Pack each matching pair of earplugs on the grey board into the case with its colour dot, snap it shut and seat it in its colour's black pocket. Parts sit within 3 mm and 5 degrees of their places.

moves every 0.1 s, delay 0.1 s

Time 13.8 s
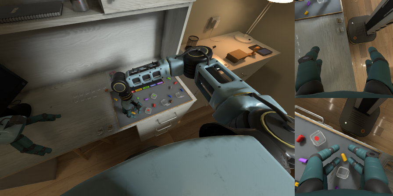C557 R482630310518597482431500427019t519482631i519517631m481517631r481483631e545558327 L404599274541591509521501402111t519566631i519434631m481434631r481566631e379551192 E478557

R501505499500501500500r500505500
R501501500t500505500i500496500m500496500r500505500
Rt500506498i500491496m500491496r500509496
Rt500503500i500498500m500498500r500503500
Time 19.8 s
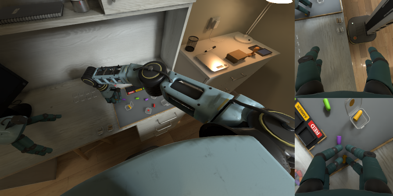C557 R451633336527596505478512403004t519491631i519511630m481512631r481490631e507560309 L405599274541591509521501402111t519566631i519434631m481434631r481566631e379551193 E478557

R502498500t500499500i500499501m500497500r500501500
R503490498t500498501r500499501
R505480495501503500500r500498501
R513476483502513499500m500498500r500499500
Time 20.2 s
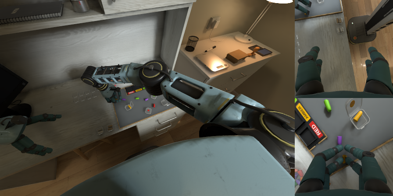C557 R452631335528596506478512403003t519491631i519510631m481511631r481490631e508559310 L405599274541591509521500402111t519566631i519434631m481434631r481566631e379551192 E478557

R523479470504526499500e525481523
R532486458505539497500m500497500
R538493450505546496500
R539497449504547495500
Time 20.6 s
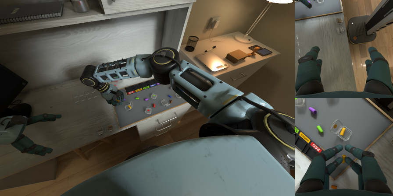C557 R461626323530595500444518419003t519491631i519510631m481509632r481489631e518553318 L405599274542591509521501402111t519566631i519434631m481434631r481566631e379551192 E478557

R536499452504544495500e526498514
R530499461502536495500m500499499r500502500
R522499471501528495500
R513499483500517497500r500502499
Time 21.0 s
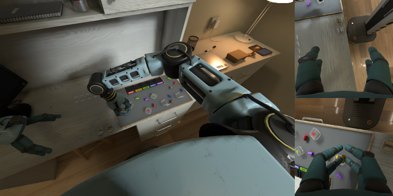C557 R471625309533594491416525452003t519491631i519510631m481509631r481489632e526552322 L404599274541591509521501402111t519566631i519434631m481434631r481566631e379551192 E478557

Rm500499499r500502499
Rr500502499
Rr500502499
hold
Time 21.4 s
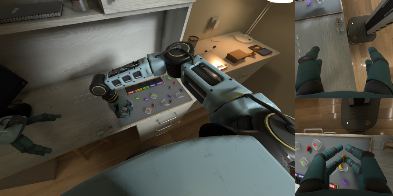C557 R472625307533594488413526459003t519491631i519510631m481509631r481490631e527553323 L404599274541591509521501402111t519566631i519434631m481434631r481566631e379551192 E478557

Rr500502499
R499501505
R496504514
R493506521
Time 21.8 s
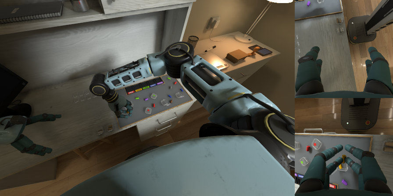C557 R472625309533593488413526459003t519491631i519510631m481510631r481490631e527553323 L404599274541591509521501402111t519566631i519434631m481434631r481566631e379551192 E478557

R492508524
R494509521
R498511516
R501509509t500495500i500504500m500504499r500497500
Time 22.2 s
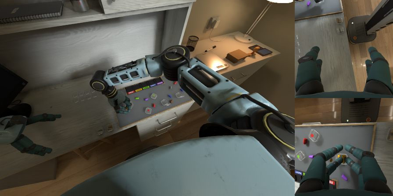C557 R469629316534593487413526459003t519491631i519510631m481510631r481490631e524556321 L404599274541591509521501402111t519566631i519434631m481434631r481566631e379551192 E478557

R502506504m500505499r500496500
R502502501t500496500r500495500
Rm500502500r500497500
Rm500501501
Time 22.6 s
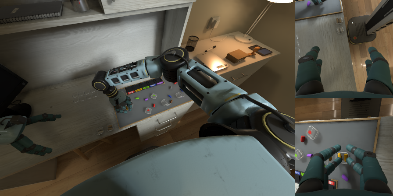C557 R469630317533593488413526459012t519486631i519514631m481514630r481486631e524556321 L404599274541591509521501402111t519566631i519434631m481434631r481566631e379551192 E478557

Rm500500501
R498495498
R493486496
R489477494499504500500t500488500i500512500m500512500r500488500
R490472495497510501500t500485500i500516500m500515500r500485500e495489499
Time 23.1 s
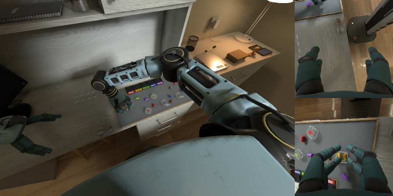C557 R468628316533593488413526459012t519486631i519514632m481514631r481486631e523555321 L404599274541591509521501402111t519566631i519434631m481434631r481566631e379551192 E478557

R494474498493521502500m500514500e504493503
R500481503489534503500e518500508
R506488507486544505500e533507513
R512494510485550507500t500499500e549511516
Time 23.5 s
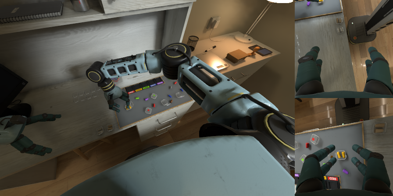C557 R466620316525592472404521482041t519471631i519529632m481529631r481472631e528554323 L405599274541591509521501402111t519566631i519434631m481434631r481566631e379551192 E478557

R516496512486551510500r500499500e561512516
R519498512487551511500e573513511
R520498513488551513500e577512505
R520499512490550515500
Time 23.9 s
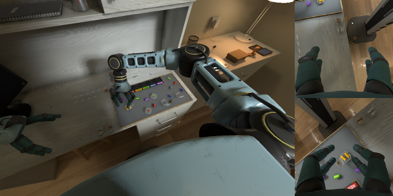C557 R469618319491587452408512538043t519471631i519530632m481530631r481471631e551557327 L404599274541591509521501402111t519566631i519434631m481434631r481566631e379551192 E478557

R519500511493549516500
R517500509495547516500
R515502506497539514500
R513506504498526510500
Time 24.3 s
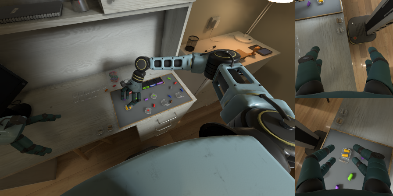C557 R474618323450578463442502582043t519470631i519530632m481530631r481470631e576560323 L404599274542590509521501402111t519566631i519434631m481434631r481566631e379551192 E478557

R510508502499514506500
hold
hold
hold
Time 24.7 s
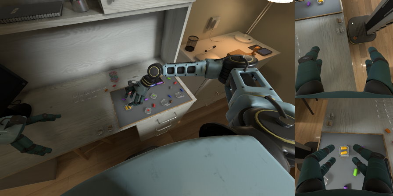C557 R476620325439574472457500591043t519470631i519530632m481530631r481470631e582562320 L404599274541591509521500402111t519566631i519434631m481434631r481566631e378551192 E478557

hold
R499505499
R497509498
R495512498
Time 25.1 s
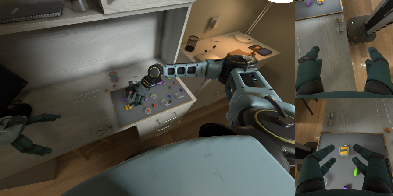C557 R476621325439574471457500590043t519470631i519530632m481530631r481470631e582562320 L404599274541591509521501402111t519566631i519434631m481434631r481566631e378551192 E478557

R496512498t500505500i500494500m500495500r500505500
R497509498500500500500e495501502
R499505498t500505500i500494500m500495500r500505500
Rt500506500i500494500m500494500r500505500
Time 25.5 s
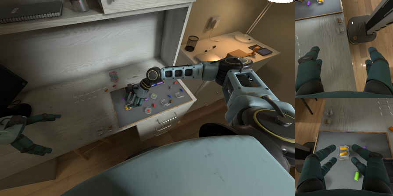C557 R475625324439574471457500590033t519475631i519525632m481526631r481475631e579563321 L404599274541591509521501402111t519566631i519434631m481434631r481566631e379551192 E478557

Rm500494500r500505500
Rt500501499i500498499m500498499r500501499
Rt500503498i500493497m500492497r500508498
Rt500507497i500487495m500485495r500514496
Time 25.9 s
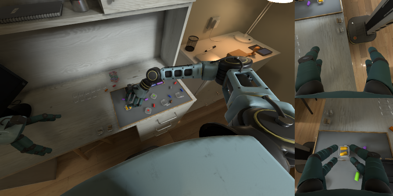C557 R475625324439574471457500590025t519479630i519520631m481524631r481476631e579563321 L404599274541591509521501402111t519566631i519434631m481434631r481566631e379551192 E478557

R501500499500500499500t500511496i500482493m500479493r500521493
R498499498503500494500t500512495i500481491m500475490r500525490
R496498497506500488500t500507497i500489495m500477491r500523491
R492497495509500481500t500491504i500515506m500497500r500504500
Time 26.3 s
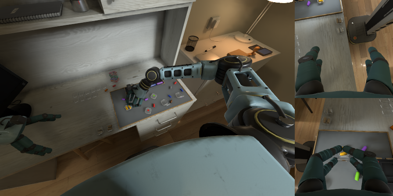C557 R474625324444578473457500590000t519490626i519503624m481522631r481477631e577561322 L404599274541591509521501402111t519566631i519434631m481434631r481566631e378551192 E478557

R491497495511500477500
R490499495512500475500t500491504m500496500r500505500
R490500495513500474500r500507500e447477511
R490501495513500473500m500494500e441476508
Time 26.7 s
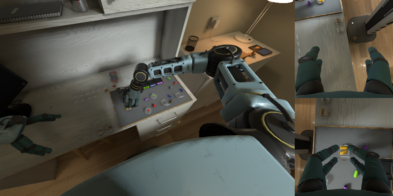C557 R471626322468593484457501590022t519480631i519519631m481524632r481476632e563554327 L404599274541591509521500402111t519566631i519434631m481434631r481566631e379551192 E478557

R491502495514500473500m500493499r500508499
R491504495514500473500m500492498
R491504495513500474500m500491498r500508498
R492505495512500476500m500490498r500509498
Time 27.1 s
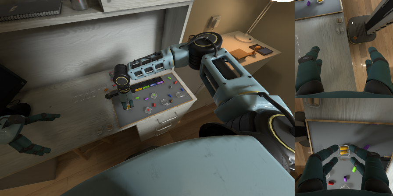C557 R469626321499600499457501590023t519480631i519520631m481524632r481477632e542547327 L404598274541591509521500402111t519566631i519434631m481434631r481566631e379551192 E478557

R493505495510500479500t500497500i500504500m500493498r500506498
R493506495506500488500r500506497
R492506494501500498500i500503500m500493497
R492506495496500510500
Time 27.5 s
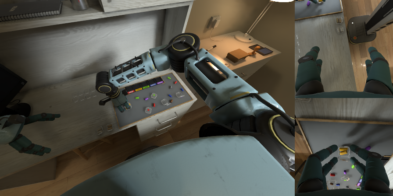C557 R466628320517598507457501590029t519477631i519523631m481524632r481476632e529548323 L405598274541591509521500402111t519566631i519434631m481434631r481566631e379551192 E478557

R493505495492500519500m500494498r500505498
R496504497488500526500t500505499i500492498m500489497r500510497e544509512
R498503498487500529500t500512496i500482494m500480493r500520493
R500501499488500526500t500518493i500472488m500469487r500530487
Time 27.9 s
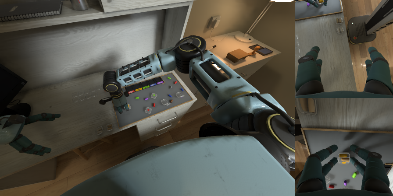C557 R463630319496600498457500590024t519480630i519520630m481523631r481477631e536550326 L404598274541591509521501402111t519566631i519434631m481434631r481566631e379551192 E478557

R501501499491500520500t500515494m500469486r500531487
R500502499494500512500t500492503i500512504m500497500r500503500
R500504499t500489505i500517507
R500504499r500504500
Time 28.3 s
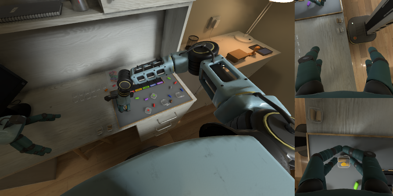C557 R462631318475596488457500590011t519484629i519512628m481523632r481476631e549555327 L404598274541591509521501402111t519566631i519434631m481434631r481566631e379551192 E478557

Rm500495500r500506500
R501501500500500501500m500494499r500507499
Rr500508499
Rm500493498
